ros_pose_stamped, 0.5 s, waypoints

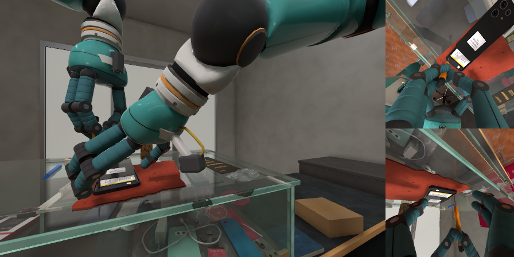R 429 -7 46, 56 46 -69, -63 77 0, 85, tips 0 -51 145, 12 51 147, -12 51 147. L 461 27 106, -1 1 -100, 74 -68 -1, 0, tips 0 3 143, 12 -6 145, -12 -4 145. Base. Head -22 0. Camera 191 -34 113, 92 -38 0, -38 -92 0
right_pose: {position: {x: 0.4288, y: -0.0073, z: 0.0461}, orientation: {x: -0.310, y: 0.865, z: 0.132, w: 0.371}}
right_gripper: {position: 0.0852}
right_thumb: {thumb_x: 0.0000, thumb_y: -0.0515, thumb_z: 0.1453}
right_index: {index_x: 0.0115, index_y: 0.0507, index_z: 0.1467}
right_middle: {middle_x: -0.0115, middle_y: 0.0508, middle_z: 0.1468}
left_pose: {position: {x: 0.4611, y: 0.0267, z: 0.1064}, orientation: {x: -0.916, y: -0.402, z: 0.002, w: 0.004}}
left_gripper: {position: 0.0000}
left_thumb: {thumb_x: 0.0000, thumb_y: 0.0029, thumb_z: 0.1435}
left_index: {index_x: 0.0115, index_y: -0.0062, index_z: 0.1454}
left_middle: {middle_x: -0.0115, middle_y: -0.0044, middle_z: 0.1447}
base: {forward: 0.0000, left: 0.0000, turn_left: 0.000}
head: {pan: -0.391, tilt: 0.001}

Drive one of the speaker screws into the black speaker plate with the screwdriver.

right_pose: {position: {x: 0.4290, y: -0.0075, z: 0.0464}, orientation: {x: -0.310, y: 0.865, z: 0.132, w: 0.371}}
right_gripper: {position: 0.0851}
right_thumb: {thumb_x: 0.0000, thumb_y: -0.0521, thumb_z: 0.1456}
right_index: {index_x: 0.0115, index_y: 0.0507, index_z: 0.1468}
right_middle: {middle_x: -0.0115, middle_y: 0.0507, middle_z: 0.1469}
left_pose: {position: {x: 0.4579, y: 0.0253, z: 0.1052}, orientation: {x: -0.994, y: 0.112, z: 0.003, w: 0.005}}
left_thumb: {thumb_x: 0.0000, thumb_y: 0.0003, thumb_z: 0.1423}
left_index: {index_x: 0.0115, index_y: -0.0033, index_z: 0.1443}
left_middle: {middle_x: -0.0115, middle_y: -0.0041, middle_z: 0.1442}
